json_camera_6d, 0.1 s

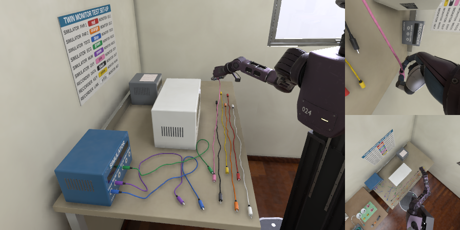R 274 -222 1434, 7 19 98, -100 6 6, 2, tips 15 28 89, 19 49 91, 6 37 53, -8 34 48, -18 34 43. Base. Camera 666, -4 -87 -49
{"arm": {"position": [0.274, -0.222, 1.434], "rotation": [0.046, 0.979, -0.197, -0.996, 0.059, 0.061], "gripper": 0.002, "thumb": [0.015, 0.028, 0.089], "index": [0.019, 0.049, 0.091], "middle": [0.006, 0.037, 0.053], "ring": [-0.008, 0.034, 0.048], "little": [-0.018, 0.034, 0.043]}, "base": [0.000, 0.000, 0.000]}

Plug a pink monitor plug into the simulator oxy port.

{"arm": {"position": [0.281, -0.261, 1.396], "rotation": [0.112, 0.973, -0.200, -0.993, 0.115, 0.008], "gripper": 0.000, "thumb": [0.017, 0.044, 0.080], "index": [0.019, 0.034, 0.080], "middle": [0.006, 0.038, 0.052], "ring": [-0.008, 0.035, 0.047], "little": [-0.018, 0.035, 0.043]}, "base": [0.000, 0.000, 0.000]}
